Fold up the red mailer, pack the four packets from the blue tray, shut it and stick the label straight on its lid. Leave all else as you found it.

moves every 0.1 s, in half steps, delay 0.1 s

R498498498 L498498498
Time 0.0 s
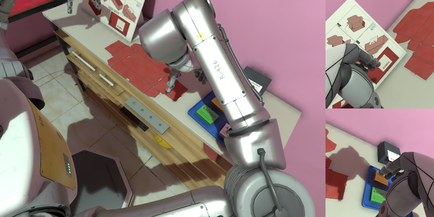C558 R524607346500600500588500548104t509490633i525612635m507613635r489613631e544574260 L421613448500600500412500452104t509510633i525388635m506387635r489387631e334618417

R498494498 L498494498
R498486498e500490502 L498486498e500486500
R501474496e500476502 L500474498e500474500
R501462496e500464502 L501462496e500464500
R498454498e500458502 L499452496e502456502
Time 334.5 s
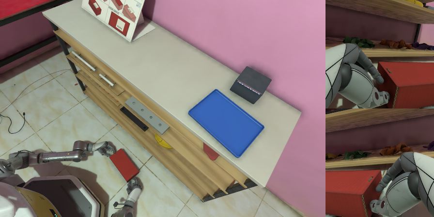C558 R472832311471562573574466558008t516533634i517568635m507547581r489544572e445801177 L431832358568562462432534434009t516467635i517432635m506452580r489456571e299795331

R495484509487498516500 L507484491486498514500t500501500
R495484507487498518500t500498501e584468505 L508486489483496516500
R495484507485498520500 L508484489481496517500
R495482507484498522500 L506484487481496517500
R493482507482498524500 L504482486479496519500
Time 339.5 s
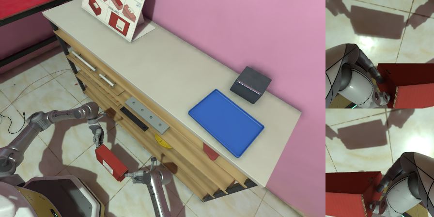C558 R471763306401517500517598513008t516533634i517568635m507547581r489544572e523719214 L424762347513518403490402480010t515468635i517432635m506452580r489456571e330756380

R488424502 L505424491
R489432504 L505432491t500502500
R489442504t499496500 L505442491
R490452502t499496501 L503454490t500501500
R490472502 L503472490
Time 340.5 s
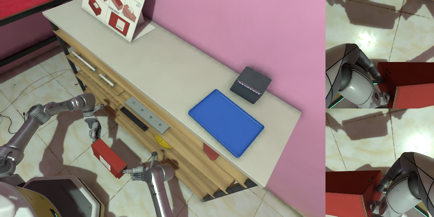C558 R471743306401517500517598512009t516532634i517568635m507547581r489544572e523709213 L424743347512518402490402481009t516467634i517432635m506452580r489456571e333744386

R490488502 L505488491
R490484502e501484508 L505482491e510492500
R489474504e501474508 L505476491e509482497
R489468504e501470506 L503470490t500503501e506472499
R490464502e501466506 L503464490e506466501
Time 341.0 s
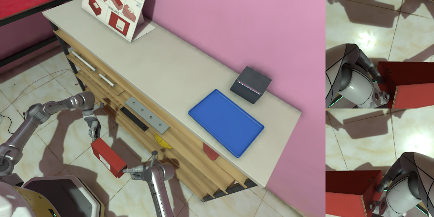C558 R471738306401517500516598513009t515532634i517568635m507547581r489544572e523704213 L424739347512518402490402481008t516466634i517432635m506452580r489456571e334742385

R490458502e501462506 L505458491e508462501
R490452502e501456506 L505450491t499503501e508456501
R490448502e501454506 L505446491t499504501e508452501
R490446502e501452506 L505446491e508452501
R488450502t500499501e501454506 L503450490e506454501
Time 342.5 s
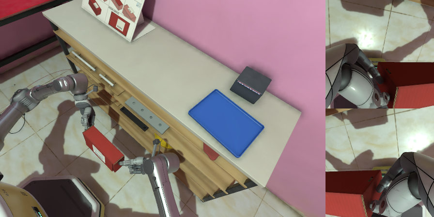C558 R471703306401517500517598513008t516533635i517568635m507547581r489544572e523670213 L424703347513518402490402481009t516468634i517432635m506452580r489456571e334707386

R488458502e501462508 L503456490t500501501e506460501
R488460502e501462506 L503458490e506460501
R490460502e501462506 L503458490e506462501
R490462502e501464506 L505462491e508464499
R490458502e501460506 L505458491e508460499
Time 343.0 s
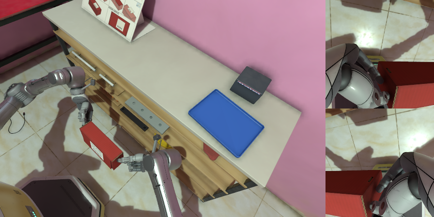C558 R471692306401517500517598513009t515532634i517568635m507547581r489544572e523659213 L424692347513518402490402481008t516466634i517432635m506452580r489456571e334696386

R490452502e501456508 L503454490e506456501
R490456502e501458508 L503458490t499503501e506460501
R490462502e501464506 L503462490t499504501e506464499
R490458502t500499501e501460506 L503458490e506460499
R488454502e501456506 L504452488e508454501
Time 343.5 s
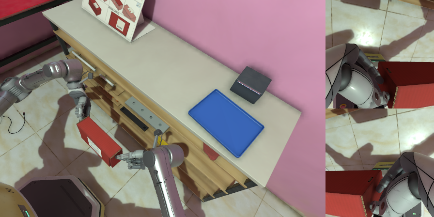C558 R471681306401517500516598513009t515532634i517568635m507547581r489544572e523648213 L424681347513518402490402481008t516467634i517432635m506452580r489456571e334685386

R488456502e501458506 L503456490e508458501
R490460502e501462508 L505460491e508462499
R490456502e501458508 L505456491e508458499
R490454502e501456506 L504454488e508456501
R488458502e501460506 L504458488e506460501
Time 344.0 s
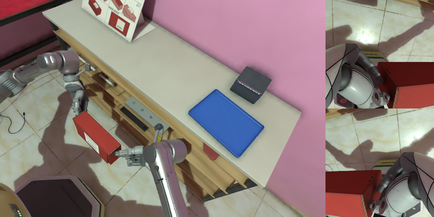C558 R471669306401517500517598513008t516533634i517568635m507547581r489544572e523636213 L424669347513518402490402481010t515468634i517432635m506452580r489456571e334673386

R488458502e501462506 L505458491e508460501
R488458502e501460508 L505458491e508460501
R488460502e501462508 L504460488e508462499
R490458502e501460508 L504456488e508460499
R490456502e501458508 L503454490t500501501e508456501
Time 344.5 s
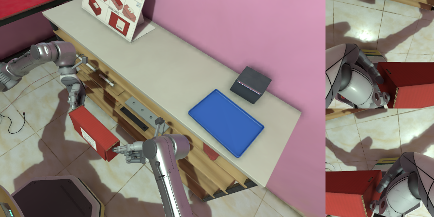C558 R471659306401517500516598513008t516533634i517568635m507547581r489544572e523625213 L424659347512518402490402481010t515468634i517432635m506452580r489456571e334663386

R488456502e501460508 L503458490e508458501
R488458502e501462508 L503460490e508460501
R488460502e501462508 L506460489e508462499
R490464502e501462508 L506462489e508464499
R488468502e501466508 L504468488t500502500e506466499
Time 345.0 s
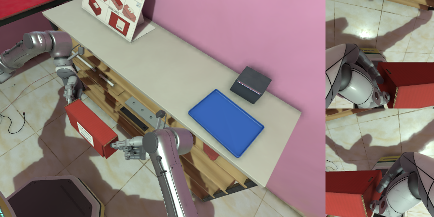C558 R471648306401517500517598513008t516533634i517568635m507547581r489544572e523614213 L424648347512518402490402481009t516467635i517432635m506452580r489456571e334651386

R488474502e501472508 L503474490e506472499
R488480502e501480508 L503480490e506480499
R488488502t500497500 L503488490
hold
R490496502 L505496491
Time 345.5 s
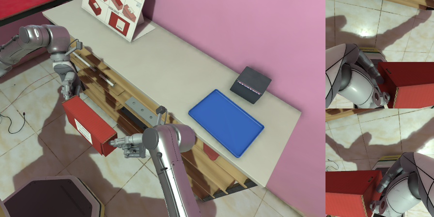C558 R471643306401517500517598513009t516533634i517568635m507547581r489544572e523608213 L424643347512518402490402481009t516468634i517432635m506452580r489456571e333645385

Lt500501500
hold
hold
hold
L503496490
R490486502t500499501e501488508 L503486490e506488499
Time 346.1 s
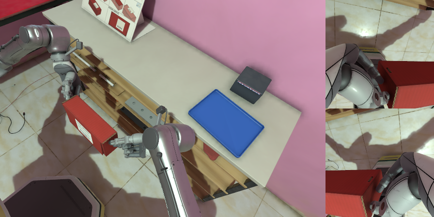C558 R471643306401517500517598513009t515532634i517568635m507547581r489544572e523608213 L424643347513518402490402481008t516467634i517432635m506452580r489456571e333645385

R490470502e501472508 L503470490e506472499
R488456500e501458508 L503456490t499503501e508458501
R488448500e501454508 L503448490e510454503
R490446502e501456508 L503446490e510454503
R490454502e501460508 L503454490t499503501e508458501
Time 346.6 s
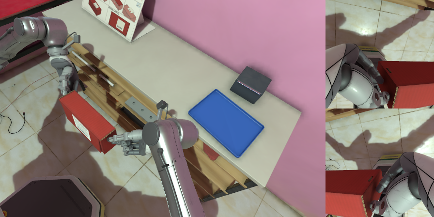C558 R471635306401517500517598513008t516533634i517568635m507547581r489544572e523600213 L424635347513518402490402481009t516467634i517432635m506452580r489456571e333637386

R488458502e501460508 L503456490e508460499
R488456502e501458508 L503456490e508458499
R490460502e501460508 L504460488e506458499
R490472502e501468508 L504472488e504468499
Rt500498501
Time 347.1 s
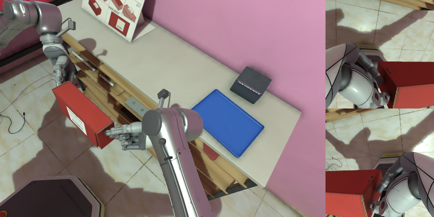C558 R471623306401517500517598513008t516533634i517568635m507547581r489544572e523589213 L424623347513518402490402481010t516468634i517432635m506452580r489456571e333626386

R488496502 Lt500502501
hold
Rt499497501
hold
Lt500501501
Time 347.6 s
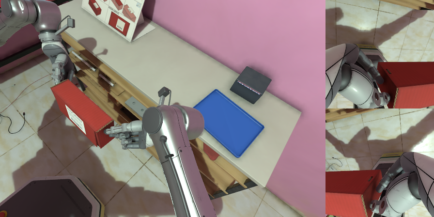C558 R471622306401517500517598513008t516533634i517568635m507547581r489544572e523587213 L424622347512518402490402481010t515469635i517432635m506452580r489456571e333624385

hold
hold
B506499500
Lt500501500 B516498500
R491500505 B528496500
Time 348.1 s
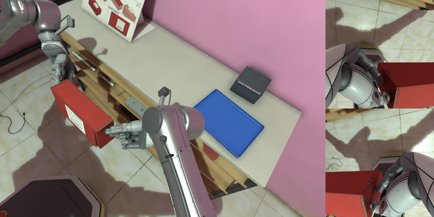C558 R471621306401517500517598513009t516532635i517568635m507547581r489544572e523587213 L424622347512518402489402481010t515468635i517432635m506452580r489456571e334624386

Lt500500499 B538494500
B546493501
B550493501
B550493500
B547493500
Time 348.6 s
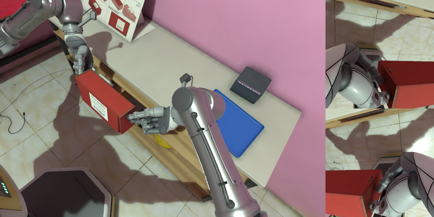C558 R488622321401517500516598513009t515532635i517568635m507547581r489544572e540587228 L441622361513518402490402481007t516466633i517432635m506452580r489456571e350624400

Lt499503501 B541494501
Lt499504501 B532495501
Rt500499500 Lt499504502 B521497500
Lt499505502 B510499500
hold
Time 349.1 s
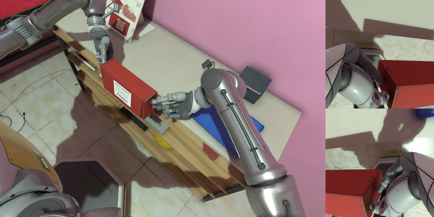C558 R503622334401516499516598513009t515532635i517568635m507547581r489544572e555586240 L456622375513518402490402481008t516466634i517432635m506452580r489456571e364624413

hold
hold
hold
hold
Lt500501500
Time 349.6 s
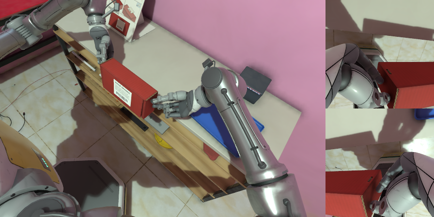C558 R503622334401517500517598513009t516533634i517568635m507547581r489544572e555587241 L456622375513518402490402481010t515469635i517432635m506452580r489456571e365624413

hold
R491498507 L509498495
R500500516498502498500 L519500505e517490505
R507502523501502496500 L526500512502498500500t500501500e517476509
R512502530 L530500517t500501500e519474509
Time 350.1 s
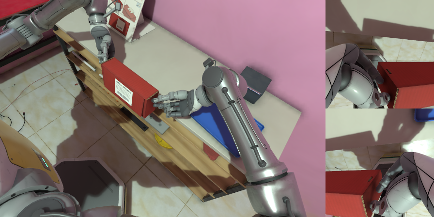C558 R504622336401517500517598513008t516533634i517568635m507547581r489544572e555587242 L457622376513518402490402481010t515469634i517432635m506452580r489456571e366623413

R513502534501500496500 L531500521504498499500t500500501e527482506
R516502539503500494500 L535502524504498499500t500500501
R520502542503502494500 L538504526506498499500
R524500544503502496500 L540504528507498497500t500501500
R523504546503502496500 L542504531
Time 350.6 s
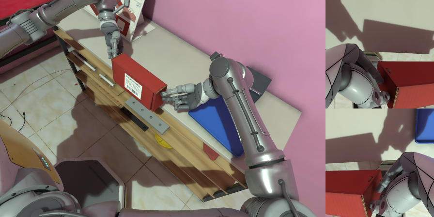C558 R512623344402520500520597515008t516533634i517568635m507547581r489544572e555589250 L465623385513519403488403479008t516467635i517432635m506452580r489456571e372619415

R525508548503502494500 L544508533504498499500e538478504
R527514549503502494500 L545514533507498497500e536470505
R525520548503502494500 L543518535507498497500
R525522546503502494500 L544522533507498497500t500503500
R525522546503502494500 L542524531507498497500
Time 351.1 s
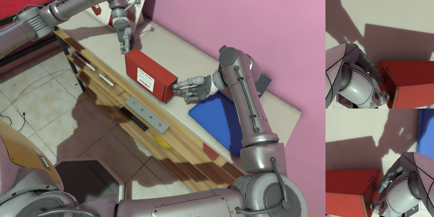C558 R521626355403522500522596518008t516533634i517568635m507547581r489544572e554592261 L474626396513522403485404476008t516467634i517432635m506452580r489456571e381614415

R515520535503502496500 L531520521
R501516518t500497500 L517516505t500502501
R491512507 L509512493
R489510504500502498500 L505510491504498501500i500501500
R489508504t500498501 L505508491t500496499i500505499m500501499r500500499
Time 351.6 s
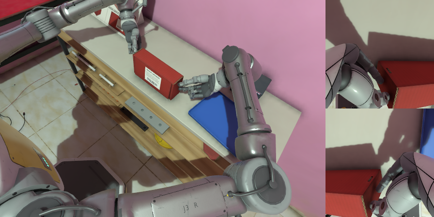C558 R528632363403524501524595520009t516532634i517568635m507547581r489544572e553595267 L481632403514524404483405474009t516468634i517432635m506452580r489456571e387615414

R489508504500502498500 L505508491502498500500t500500501i500499500m500501500r500501500
Lt500501501
L504502488m500500501r500500501
Rt500502500
Rt501503500
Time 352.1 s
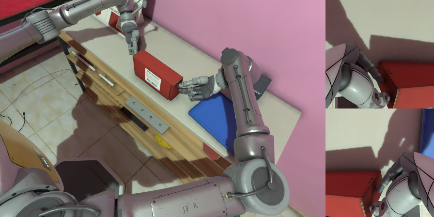C558 R528634363403525502525595521012t515529635i517568635m507547581r489544572e553596267 L481634404515525404483405473010t515469635i517432635m506453580r489457571e386616414

Rt501504500 Lt500498500
R490500500 L502498490
R497500495t501505500 L497498495
R503498490 L491498503t500498499
R512498488t501504499 L486498512
R514496488503500494500t500501499 L486498512505500497500
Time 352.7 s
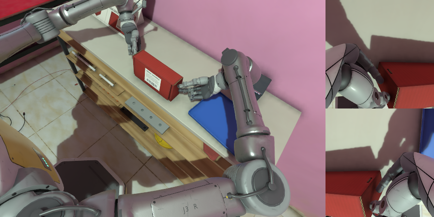C558 R528634362403525502525595521008t516533635i517568635m507547581r489544572e553596267 L480634404515525404483405473009t516467635i517432635m506453580r489456572e386616414

R507496491510500489500t500499499 L489496506512500490500t500501500
R501496492516500486500t500498500 L491494503517500484500
R502496490521500483500 L490494500521500483500
R501494492525500480500 L492496499523500479500
R499494494528500478500e505492456 L494496497526498478500
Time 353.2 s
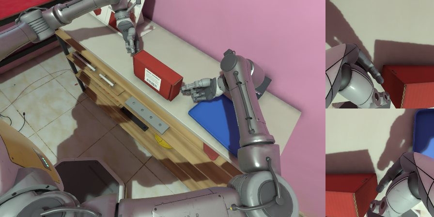C558 R531634360406534505534589531008t516533634i517568635m507547581r489544572e554595260 L478634406517534408474411462009t516467634i517432635m506453580r489456572e379616415

R495496493528502474500 L495494495528498474500
R495496493531502472500 L493494495533500473500
R495498493533500471500 L493498495533500471500
R497494495535500471500 L495496495533500469500
R495496493537500469500 L495496493535500469500
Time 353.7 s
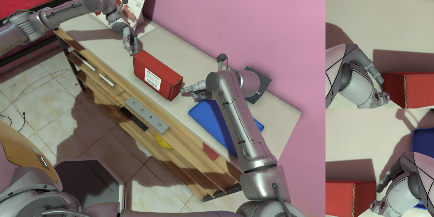C558 R531634359416551516552569550008t516533634i517568635m507547581r489544572e555593246 L477634406527552419457431442009t516467634i517432635m506453580r489456572e367620414

R493496493539500468500 L493496491537500467500e457540487
R491496493539502468500e495518451 L493498491538500465500
R491498493539502468500e493524452 L493500493538498465500
R493496493539500468500e489546452 L493496493538498465500
R493502491541500468500e484572457 L493500491538500465500
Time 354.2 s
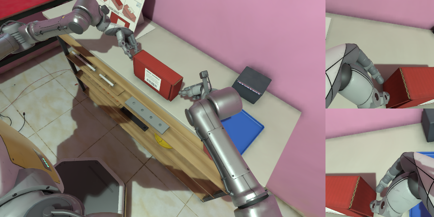C558 R530634359436567539568525569008t516533634i517568635m507547581r489544572e554597232 L477634406547566442441475423009t516467634i517432635m506453580r489456572e355630410

R491504491541500468500 L493502491538500465500
R491504493539500468500 L493504491538500465500
R493504495539500470500 L493504493538500465500
R495504493539500470500 L493506493535500467500
R497506493537502471500 L495506493533500469500
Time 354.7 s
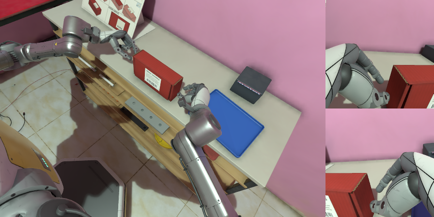C558 R529634358457565563567477570008t516533634i517568635m507547581r489544572e548619221 L476634404568565466440523424009t516467634i517432635m506453580r489456572e346647398

R499506496535502473500 L497506493533500471500
R496508497533502473500 L497506495531498472500
R494508497532502475500 L499506494529500472500
R496508499528502478500 L501506492526500476500
R496506501525500482500 L501508494524500477500
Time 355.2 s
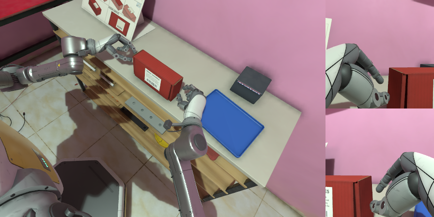C558 R528634357473552581556440557008t516533634i517568635m507547581r489544572e532648218 L475634403584552484451560437009t516467634i517432635m506453580r489456572e343664382

R496506501523500483500 L501506494519500481500
R496506499519502485500 L501506496517500484500
R498504500512502490500 L501502496512500488500
hold
R500500500502500500500
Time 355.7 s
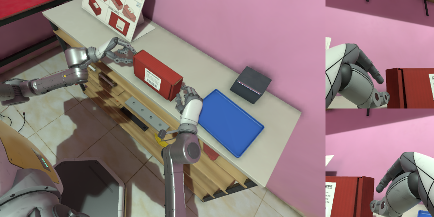C558 R527635357480540589546423545008t516533634i517568635m507547581r489544572e518665221 L476635402591540492462577449009t516467634i517432635m506453580r489456572e345672371

hold
hold
R496498501502500500500 L503500496500498498500
R489498506506502501500 L509500491501496494500
R485500508506504499500 L512500488
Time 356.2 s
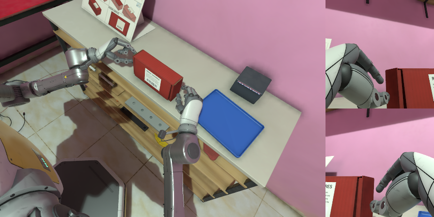C558 R527635358480539590546422544008t516533634i517568635m507547581r489544572e517666221 L476635402592539493463578449009t516467634i517432635m506453580r489456572e346673370

R487498508 L510500489
R491498507 L505500493
R491498505 L505500493
R489498504 L507498491
R489498506
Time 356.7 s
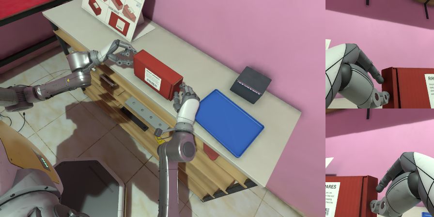C558 R525635360483537591546421541008t516533634i517568635m507547581r489544572e513670224 L478635401593537494465579449008t516466634i517432635m506453580r489456572e349676366

L507498491498500498500
R489498506502498502500t500499501 Lt500501501
R489496506t500498501 Lt500502501
hold
hold
